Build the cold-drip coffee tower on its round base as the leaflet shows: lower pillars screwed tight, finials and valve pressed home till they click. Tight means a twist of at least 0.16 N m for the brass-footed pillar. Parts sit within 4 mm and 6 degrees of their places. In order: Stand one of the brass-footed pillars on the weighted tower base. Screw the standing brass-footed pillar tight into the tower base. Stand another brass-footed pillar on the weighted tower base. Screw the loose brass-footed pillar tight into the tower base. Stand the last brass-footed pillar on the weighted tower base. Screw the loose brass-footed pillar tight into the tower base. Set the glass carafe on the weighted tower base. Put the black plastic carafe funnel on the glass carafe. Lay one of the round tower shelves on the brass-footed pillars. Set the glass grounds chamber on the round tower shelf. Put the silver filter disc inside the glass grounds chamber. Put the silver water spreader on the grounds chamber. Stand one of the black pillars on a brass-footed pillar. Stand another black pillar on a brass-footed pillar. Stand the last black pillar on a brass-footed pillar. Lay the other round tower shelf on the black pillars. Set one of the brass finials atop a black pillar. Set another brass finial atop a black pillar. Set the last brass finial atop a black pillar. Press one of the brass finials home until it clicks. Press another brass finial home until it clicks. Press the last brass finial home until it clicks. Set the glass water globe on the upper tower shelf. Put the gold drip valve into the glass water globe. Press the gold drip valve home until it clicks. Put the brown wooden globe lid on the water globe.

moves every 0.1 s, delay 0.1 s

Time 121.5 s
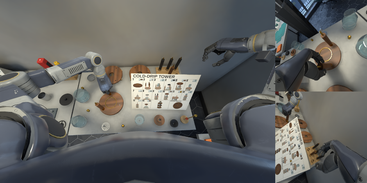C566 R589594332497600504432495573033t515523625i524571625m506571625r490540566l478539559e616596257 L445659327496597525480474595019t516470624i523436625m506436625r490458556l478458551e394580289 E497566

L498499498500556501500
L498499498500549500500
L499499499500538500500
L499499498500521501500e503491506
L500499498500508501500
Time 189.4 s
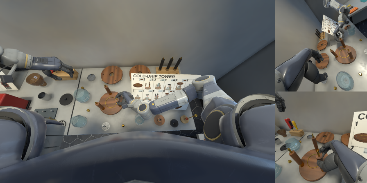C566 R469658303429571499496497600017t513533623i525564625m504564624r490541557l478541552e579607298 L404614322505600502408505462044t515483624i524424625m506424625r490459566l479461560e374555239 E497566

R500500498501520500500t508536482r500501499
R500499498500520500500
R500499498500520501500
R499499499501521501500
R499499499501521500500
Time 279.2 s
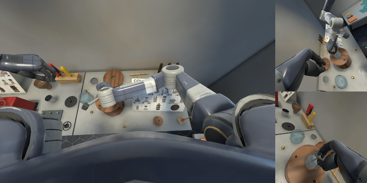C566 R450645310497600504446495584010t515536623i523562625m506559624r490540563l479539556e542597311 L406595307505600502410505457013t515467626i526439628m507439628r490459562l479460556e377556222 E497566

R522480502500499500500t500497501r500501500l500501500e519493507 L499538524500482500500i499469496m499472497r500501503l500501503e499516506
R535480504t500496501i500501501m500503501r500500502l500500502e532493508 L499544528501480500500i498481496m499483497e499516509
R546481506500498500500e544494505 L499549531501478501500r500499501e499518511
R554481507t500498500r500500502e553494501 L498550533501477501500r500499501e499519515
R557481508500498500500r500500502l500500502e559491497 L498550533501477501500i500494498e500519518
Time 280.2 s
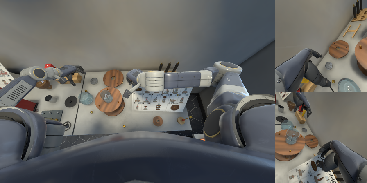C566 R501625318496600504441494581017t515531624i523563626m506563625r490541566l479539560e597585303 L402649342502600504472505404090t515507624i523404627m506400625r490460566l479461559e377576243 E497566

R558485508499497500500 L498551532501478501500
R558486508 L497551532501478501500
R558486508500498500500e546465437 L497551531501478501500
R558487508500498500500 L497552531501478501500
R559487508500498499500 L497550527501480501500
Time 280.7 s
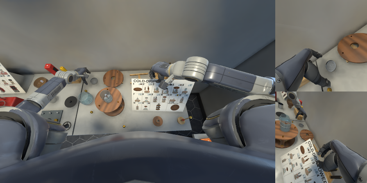C566 R532617323496600504437495578017t515531624i523563626m506563625r490541566l479539560e624568272 L400677360500600505512505401090t515507624i523404627m506400625r490460566l479461559e390599260 E497566

R559487508500498500500 L497546522500483501500
R558488508500498500500 L497538516500487501500
R558489509500498500500 L498529508501493501500
R558489508500498500500 L499518502501497501500
R557490507500497500500
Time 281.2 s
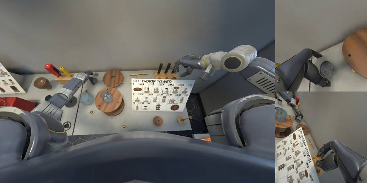C566 R564611328496600504435494576017t515531624i523563626m506563625r490541566l479539560e628559243 L399696367499600505530505405090t515507624i523404627m506400625r490460566l479461559e403609271 E497566

R553492507
R548495506500498499500e498506492
R538499505500498499500e499503498
R526503503e499504501
R515504501e500503500 L499500499
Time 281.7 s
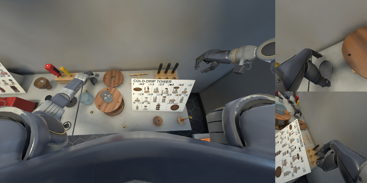C566 R587609332496600504433494574017t515531624i523563626m506563625r490541566l479539560e627564237 L399696368498600505530505405090t515507624i523404627m506400625r490460566l479461559e404609271 E497566

Le498498503
hold
R499500499
hold
hold
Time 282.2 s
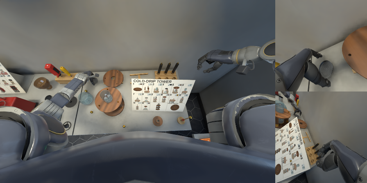C566 R589610332496600504433495574017t515531624i523563626m506563625r490541566l479539560e627563237 L399696368498600505530505405090t515507624i523404627m506400625r490460566l479461559e403608272 E497566

R499499499
R498499498 L499500499
L498500499
hold
hold
hold
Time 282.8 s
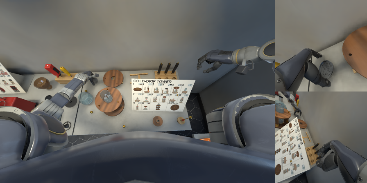C566 R589610332496600504433495574017t515531624i523563626m506563625r490541566l479539560e627563237 L398697368498600505530505405090t515507624i523404627m506400625r490460566l479461559e403608272 E497566

L500502499
L500505499
L500510499
L500513499
L500513499
L500510500
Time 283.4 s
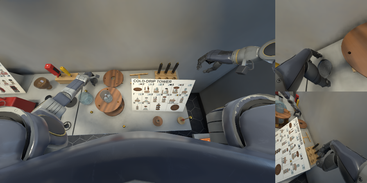C566 R589610332496600504433495574017t515531624i523563626m506563625r490541566l479539560e627563237 L398701368498600505530505405090t515507624i523404627m506400625r490460566l479461559e405609274 E497566

L500505499
hold
hold
hold
Lt500494500m500505500
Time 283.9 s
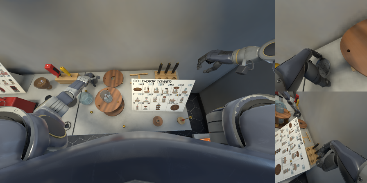C566 R589610332496600504433495574017t515531624i523563626m506563625r490541566l479539560e627563237 L398704368498600505530505405090t515507624i523404627m506400625r490460566l479461559e407609276 E497566

Li500497498m500506500
Lt500494500i500497498
Lt500494500i501497498m500505500
Lt500494500i501496498m500505500
Lt500494500i501496498m500505500
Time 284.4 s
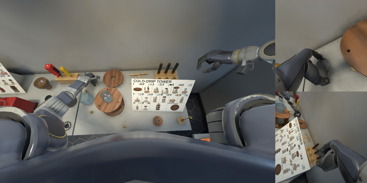C566 R589610332496600504433495574017t515531624i523563626m506563625r490541566l479539560e627563237 L398704368498600505530505405076t515497624i523405627m506408625r490460566l479461559e407609276 E497566

Lt500494500i500491497m500505500
Lt500494500m500505500
Lt500494500m500505500
Lt500498500m500501500
Lt500493500i500498500m500503500r500500499l500500499
Lt500487500i500502501m500505500r500500497l501500497
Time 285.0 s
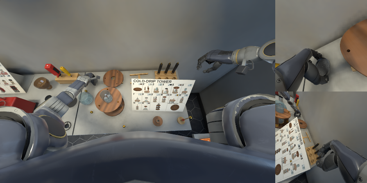C566 R589610332496600504433495574017t515531624i523563626m506563625r490541566l479539560e627563237 L398704368498600505530505405072t515493624i523401626m506412625r490460566l479461559e407609276 E497566

Lt501484499i500504501m500507499
Lt500486499m500508499r500500497
Li500502500m500511498r500500497l501500498
Lm500512499l501500498
Li501500500m500513499r500500497l500500498
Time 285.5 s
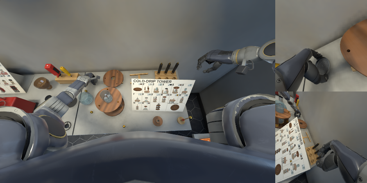C566 R589610332496600504433495574017t515531624i523563626m506563625r490541566l479539560e627563237 L398704368498600505530505405065t516489624i523406628m506410625r490460562l479461556e407609276 E497566

L500498499i500499500r500500497l500500498
L500490499
L500479499t500487499r500499497l500499498
L500465497m501511499
L502453496500502500500e476490480
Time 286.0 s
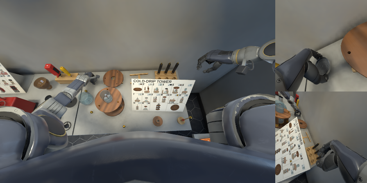C566 R589610332496600504433495574017t515531624i523563626m506563625r490541566l479539560e627563237 L399698368498600505530505405066t516489624i523406628m506411625r490460558l479460553e403609270 E497566

L505445493500506500500e472483479
L509441488500509499500t499488500r499499499l500499499e471479478
L514440483500512499500e472476478
L518442478499516500500e472472479
L522446473499520500500t499488499r500498499l500499499e473467479
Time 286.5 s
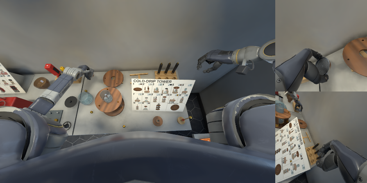C566 R589610332496600504433495574017t515531624i523563626m506563625r490541566l479539560e627563237 L403667362499600506516506401066t515489625i523406628m506411626r490458557l478459551e388598257 E497566

L526451468499524499500
L530456463499528499500
L533461460499530500500
L536467457499532500500
L538473455499534499500
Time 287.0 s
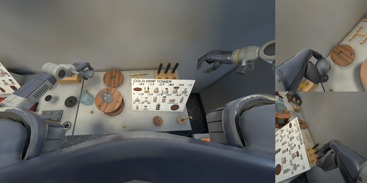C566 R589610332496600504433495574017t515531624i523563626m506563625r490541566l479539560e627563237 L417644346500600506473506404066t515489625i523406628m506411626r490457556l478458551e379582247 E497566

L538479455499535499500
L538484456499536499500
L538491456499535499500
L536496457499533499500e500501499
L531502464500528499500e501503504
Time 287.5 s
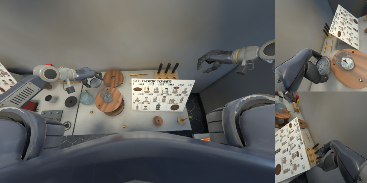C566 R589610332496600504433495574017t515531624i523563626m506563625r490541566l479539560e627563238 L437634322503600504421505439066t515489625i523406628m506411626r490457556l478458551e376575240 E497566

L524508472500522499500e501504506
L514513483499514499500e502508506
L506515492499506499500t501488499e503509504
L502510497
L500503498500500500500
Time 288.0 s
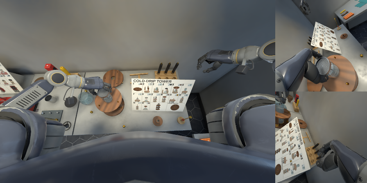C566 R589610332496600504433495574017t515531624i523563626m506563625r490541566l479539560e627563238 L448640310505600501405505469066t515489625i523406628m506411626r490457556l478458551e377578241 E497566

hold
hold
L500501500
L500503500
L500505499
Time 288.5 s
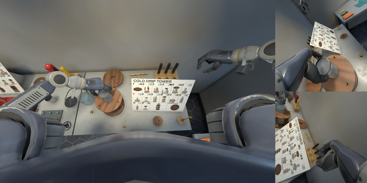C566 R589610332496600504433495574017t515531624i523563626m506563625r490541566l479539560e627563238 L448640310505600502405505469066t516489625i523406628m506411626r490457556l478458551e377579241 E497566

L500505499
L500505499
L500505499
L500504499
L500503499
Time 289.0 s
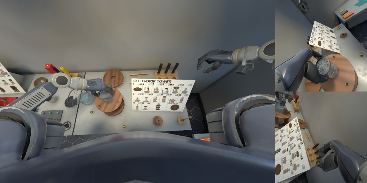C566 R589610332496600504433495574017t515531624i523563626m506563625r490541566l479539560e627563238 L449643310505600502405505469066t516489625i523406628m506411626r490457556l478458551e378580241 E497566

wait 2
Lt499491499m500509499
Lt500497500m500503500
Lt500501500i500499500m500499500
Lt500502500i500498499m500498500
Lt500503500m500497500
Lt500504500m500496500
Lt500513500i501492498m500493500r500502504l500502504
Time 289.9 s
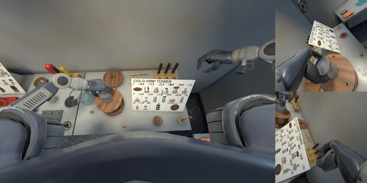C566 R589610332496600504433495574017t515531624i523563626m506563625r490541566l479539560e627563238 L449644310505600502405505469070t516492625i523407628m506408626r490457556l478458551e378580241 E497566

L499499499t499511500i501488497r500501503l500501503
Lr500502507l501502506
Lt499503500i500493498r500500504l501501502
Li500497499r500500504l501502503
Li500499500r500500502l501501503
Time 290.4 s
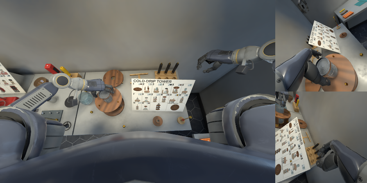C566 R589610332496600504433495574017t515531624i523563626m506563625r490541566l479539560e627563238 L448644310505600502405505469090t515504625i524396625m507402626r490459562l479460556e378580241 E497566

Li500502501r500500502
Li500505501r500500502
Li500506501r500500502
R499500500t500496500i500504500m500504500 L500499499i500502500r500501501l500499501
R495504506500504500500t500488500i500512500m500512500 L500492499r500501501
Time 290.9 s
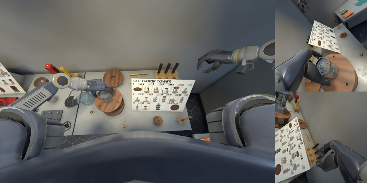C566 R588610332496600504433495574017t515531624i523563626m506563625r490541566l479539560e627563238 L448644310505600502405505469087t515505625i523404627m507402626r490459565l479462559e378580241 E497566

R490509514500511500500t500487500i500513500m500513500 L499484498i501495498
R484516524500519500500 L496480498i501495498
R480522531500524500500 L490479498i501495498
R476525534500526500500e501499541 L481481498500499500500i500495498e497487488
R475525535501526500500e496518546 L474484497i500495498e498488483
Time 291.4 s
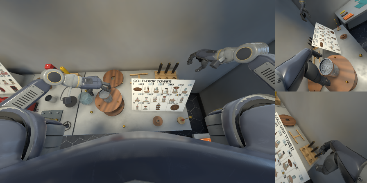C566 R580620346498600503462496592044t515518624i523576626m506576625r490541566l479539560e628561252 L444634309505600502405505469087t515505625i524404627m506402626r490460566l479461560e376575238 E497566

R475525537501528500500e490532550 L467485495500498500500e500490479
R474528540501531499500 L458485494500497500500e502491475
R472531543501533499500 L451487494500497500500e503492475
R471533545501534499500 L448490494499497500500e503494479
R471535545501534499500 L450494494499497500500e503495485
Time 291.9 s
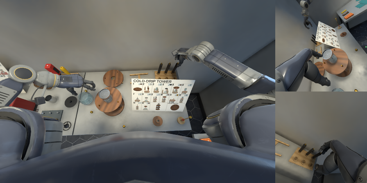C566 R566636369500600504518496598044t515518624i523576626m506576625r490541566l479539560e616580283 L421627307505600502407505464087t515505625i523403627m506402626r490460566l479461560e378571225 E497566

R471536544501534499500 L457499494500498500500e503498490
R474536540501531499500 L468505495e502501494
R478533532501526499500 L480509497500499500500e501504499
R485529522501519500500 L490509498e500503501
R493524512501511500500 L497504498
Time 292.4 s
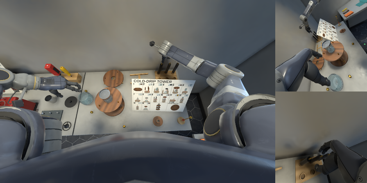C566 R553654388503600504563495577044t515518624i523576626m506576625r490541566l479539560e587590307 L406629305506600502408506461087t515505625i523403627m506402626r490460566l479461560e380571221 E497566

R499518504501505500500
R501509500500502500500
hold
hold
hold
hold
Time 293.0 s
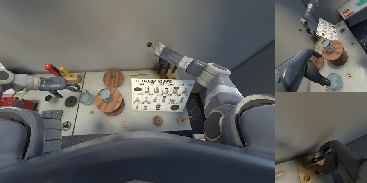C566 R552659390503600503567495574044t515518624i523576626m506576625r490541566l479539560e583592308 L405629305505600502408506461087t515505625i523403627m506402626r490460566l479461560e379571221 E497566

hold
hold
R502499499 L502499498
hold
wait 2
R501502499
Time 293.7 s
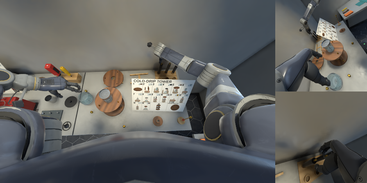C566 R553659390503600504567495574044t515518624i523576626m506576625r490541566l479539560e583592308 L406629305505600502408506461087t515505625i523403627m506402626r490460566l479461560e379571221 E497566

R501507499
R501516499
R501524499
R501531499
R500535498e485509500
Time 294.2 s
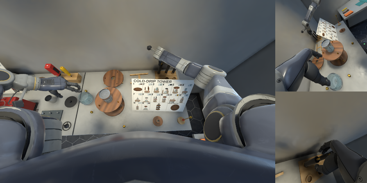C566 R553669390503600503567495574044t515518624i523576626m506576625r490541566l479539560e579596308 L406629305505600502408506461087t515505625i523403627m506402626r490460566l479461560e379571221 E497566

R501530498
R501521499
R501510499 L501499499
hold
R501499499
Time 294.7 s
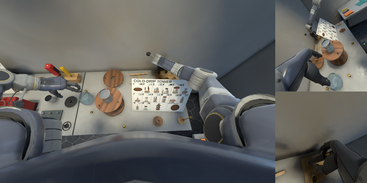C566 R553679390503600504567495574044t515518624i523576626m506576625r490541566l479539560e574598308 L406629305505600502408506461087t515505625i523403627m506402626r490460566l479461560e379571221 E497566

hold
Rt500505500i500495500m500496500
Rt500506500i500494500m500495500
Ri500493500m500495500
Rt500504500i500493500m500495500
Rt500504500i500493500m500495500
Ri500493500m500495500
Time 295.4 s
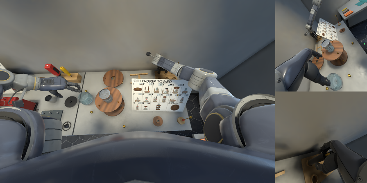C566 R553679390503600504567495574032t515523624i523569626m506571625r490541566l479539560e574598308 L406629305505600502408506461087t515505625i523403627m506402626r490460566l479461560e379571221 E497566

Rt500504500i500493500m500495500
Rt500504500i500493500m500495500
Rt500504500i500493499m501495500
Rt500499500i500498499m501495500
Rt500502500i500497499m500499500
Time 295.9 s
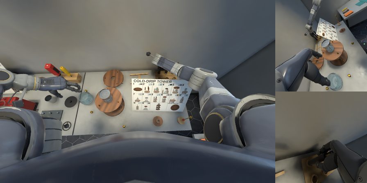C566 R553679390503600504567495574020t515527625i524559626m506563626r490541566l479539560e574598308 L406629305505600502408506461087t515505625i523403627m506402626r490460566l479461560e379571221 E497566

Rt501507499i499496499m500498499r500500499l500500499
Rt501513497i499494499m499497498r500500497l500500497
Rt501511497l501500497
Rt501511497i499493498m500495498r500500497
Rr500500497l501501498
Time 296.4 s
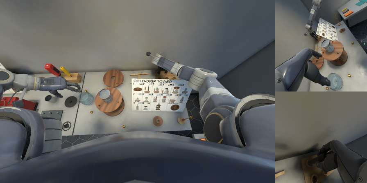C566 R553679390503600504567495574018t515528624i524559626m506563625r490541563l479539557e574598308 L406629305505600502408506461087t515505625i523403627m506402626r490460566l479461560e379571221 E497566

Rl500500498
Rr500500497l500500498
Rr500500497l500500498
R501498499
R501490499r500501497l500501498
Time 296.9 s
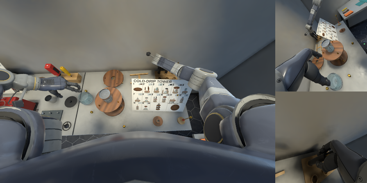C566 R553679390503600503567495574018t515528624i524558626m507562625r490540559l479540554e575598307 L406629305505600502408506461087t515505625i523403627m506402626r490460566l479461560e379571221 E497566

R501480499
R498467497500499500500
R494456495500497500500r499501499l500501499e518486502
R484450490500493500500e520483502
R474449483500489500500t502512497i498493498m499494498r499501499l500501499e517484502
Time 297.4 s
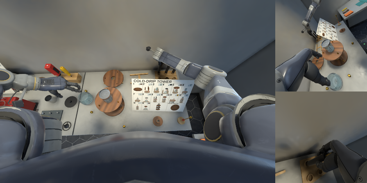C566 R550663389503600504565495576018t515528624i524558626m507562625r490542557l478541552e581595307 L406629305505600502408506461087t515505625i523402627m506402626r490460566l479461560e379571221 E497566

R465454477500485500500t502513497i498492498r500501499e512487501
R458461474500482500500t502514497e506488503
R453468472499480500500i498492497e501490505
R451472471499479500500e496492507
R449476470500478500500e493492508
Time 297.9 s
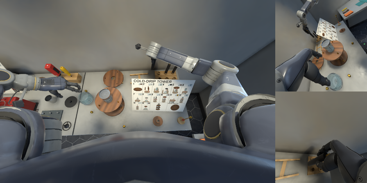C566 R526640374502600505534494594017t515528625i524558626m506562626r490543556l478542551e586587309 L406630305505600502408506461088t515505625i523402627m506402626r490460566l479461560e379571221 E497566

R448480469500477500500e490493509
R448483468499477500500e485494510
R447485468499478500500e482494511
R447488468500477501500e479494511
R447490468500477501500e477494511
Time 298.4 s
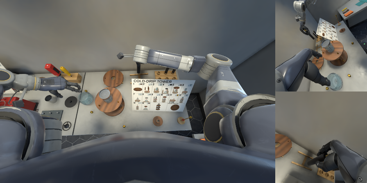C566 R497631358500600505491495599017t515528625i524558626m506562626r490543556l478542551e578583315 L406630305505600502408506461088t515505625i523402627m506402626r490460566l479461560e379571221 E497566

R447492468500477501500e473496510
R446494468500477500500e470495510
R446496468500477500500e468494509
R447497468500477501500e467496506
R448500468500477501500e467498504
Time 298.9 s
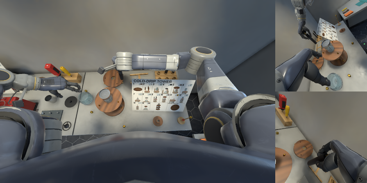C566 R467629340498600505450495586017t515528625i524558626m506562626r490543556l478542551e561580320 L406629305505600502408506461088t515505625i523402627m506402626r490460566l479461560e379571221 E497566

R451502470500478501500e466498502
R459505475500482501500e470499500
R469508480500487501500
R482512488500492501500
R493514494500496500500
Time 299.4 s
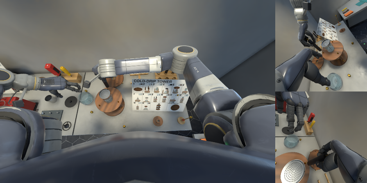C566 R446633329496600504427495568017t515528625i524558626m506562626r490543556l478542551e547581320 L406629305505600502408506461088t515505625i523402627m506402626r490460566l479461560e380571221 E497566

R500509498
R502503499500500501500
hold
hold
R500500499
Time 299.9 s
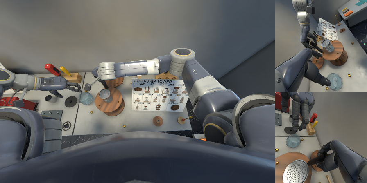C566 R446635328496600504426495567017t515528625i524558626m506562626r490543556l478542551e547582319 L406629305505600502408506461088t515505625i523402627m506402626r490460566l479461560e379571221 E497566

R500502499
R501504499
R501506499
R501506499
R501505499
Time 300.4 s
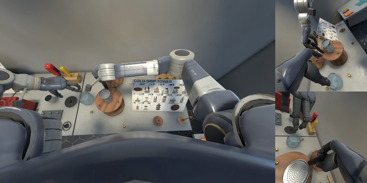C566 R446638328496600503426495567017t515528625i524558626m506562626r490543556l478542551e546584319 L406629305505600502408506461088t515505625i523402627m506402626r490460566l479461560e380571221 E497566

R502503499
R502502499
R501501499
hold
hold
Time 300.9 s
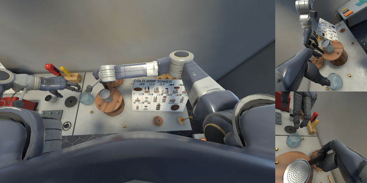C566 R446639328496600504426495567017t515528625i524558626m506562626r490543556l478542551e546584318 L406629305505600502408506461088t515505625i523402627m506402626r490460566l479461560e380571221 E497566

hold
R501502499
R502506499
R502507498
R501505499e498499500 Li500498499
hold
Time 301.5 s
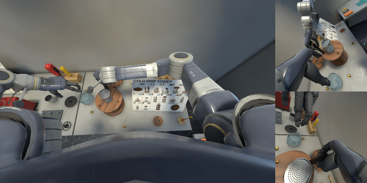C566 R446642328496600504426495567017t515528625i524558626m506562626r490543556l478542551e546585318 L406629305505600502408506461088t515505625i523402627m506402626r490460566l479461560e380571221 E497566

hold
R502501499 Li501496498
Li501496498
Rt501510497i499494498m500496498 Li501496498
Rt500503499i500498499m500499499 Li500496498
Rt500499500i500501500m500501500
R501500499t500498500i500502500m500502500
Rt500497500i499504500m500503500
Rt500496500i499504500m500504500
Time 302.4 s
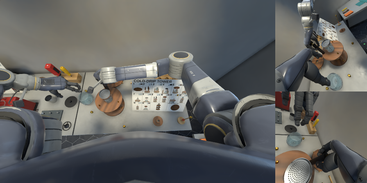C566 R446642328496600504426495567021t515526625i524560626m506564625r490543556l478542551e546585318 L406630305505600502408506461087t515505625i523404627m506402626r490460566l479461560e380571221 E497566

Rt500490500i500516500m500511500r500500503l501498502
Rt500493500r500499504l500499503
Ri500511499r500498507l501498506
Ri500503499r500499504
Rm501501500r500501504l500500503
